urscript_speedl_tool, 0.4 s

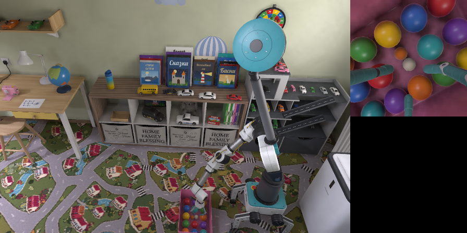R 188 2092 1079, -7 100 4, 90 4 43, 59, tips 0 -36 199, 31 18 200, -31 18 199. Base. Camera 2213, 0 66 75, 100 0 0

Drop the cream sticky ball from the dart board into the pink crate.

speedl(in_tool([0.009, -0.003, -0.215, 0.00, 0.00, 0.00]), a=5)
rq_move(168)
set_thumb([0.000, -0.002, 0.002])
set_index([0.000, 0.000, 0.000])
set_middle([0.000, 0.000, 0.000])
set_base([0.000, 0.000, 0.000])
